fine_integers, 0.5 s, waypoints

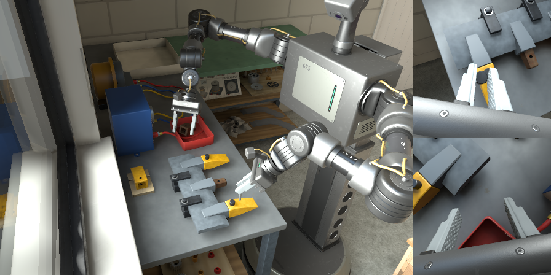R 519 -279 112, 36 37 -86, 72 -70 0, 62. L 534 138 163, 46 -41 -79, -67 -74 0, 16. Base. Camera 1033 759 934, -41 -69 -59, -87 50 2
51937,-27941,11215,-26193,-11029,-7286,6165,53354,13766,16341,25814,-10036,8906,1633,0,0,0

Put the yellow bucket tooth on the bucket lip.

68820,-19078,10774,-22236,-16490,-5962,6165,53351,13745,16359,25805,-10037,8903,99,2,1,3
